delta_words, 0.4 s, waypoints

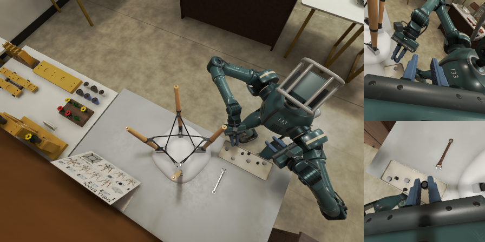R 235 1086 330, 9 75 -66, -99 1 -12, 15. L 356 883 276, -36 46 81, 86 -17 48, 28. Base. Camera 2003, -5 91 40, 100 6 0

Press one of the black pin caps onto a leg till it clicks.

R left 123 up 87 away 54 cw 14 tipleft 1 close 15 L right 0 B500500500
